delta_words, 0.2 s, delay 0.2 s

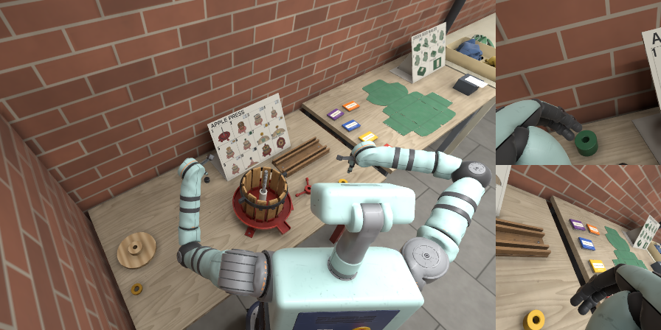R 443 850 723, 0 100 0, 36 0 93, 40, tips 13 13 104, 17 66 106, 4 65 105. L -176 886 725, 35 86 37, 77 -4 -63, 68, tips 13 1 104, 18 -79 105, 3 -79 105. Base. Camera 1092, 2 76 65, 100 -3 0

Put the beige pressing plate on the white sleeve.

R right 0 tipaway 0t500500500i500500500m500500500 L left 207 down 84 near 192 tipnear 4 ccw 70 tipright 1 open 1i500500500m500500500 B500500500
